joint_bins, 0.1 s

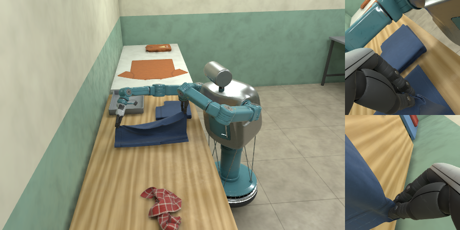R joints 114 33 -75 41 101 -58 -53, 803 -299 127, 36 -9 -93, 61 78 16, 0, tips 19 41 126, 23 54 127, 8 49 126. L joints 125 9 -76 86 130 -79 -42, 427 -72 186, 0 0 -100, 56 83 0, 0, tips 14 -39 125, 22 -49 125, 3 -48 124. Torso joints 110. Base. Camera 1515 1158 1018, -55 -69 -46, -77 63 -2

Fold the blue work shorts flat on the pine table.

129 124 129 124 127 130 128 0 128 128 128 128 128 128 128 128 128 129 130 130 123 130 121 124 0 128 128 128 128 128 128 128 128 128 128 128 128 128
